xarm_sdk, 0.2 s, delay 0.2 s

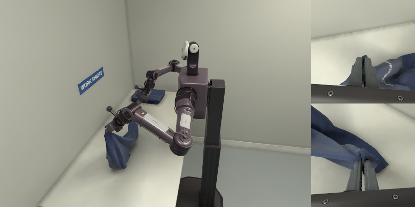R 489 -103 1087, 46 38 -80, 64 -77 0, 5. L 513 366 1188, 71 -25 -66, -33 -94 0, 3. Base. Camera -23 1327 1909, 21 -86 -47, -97 -22 -4
right.set_servo_cartesian([489.0, -103.4, 1087.2, 179.7, -37.1, 40.1])
right.set_gripper_position(35)
left.set_servo_cartesian([512.6, 365.8, 1187.5, 180.0, -48.4, -19.2])
left.set_gripper_position(22)
base.move(0.0, 0.0, 0.0)

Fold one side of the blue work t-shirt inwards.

right.set_servo_cartesian([500.9, -142.9, 1137.1, 179.1, -43.1, 39.6])
right.set_gripper_position(49)
left.set_servo_cartesian([546.6, 359.9, 1227.1, 180.0, -52.3, -20.2])
left.set_gripper_position(0)
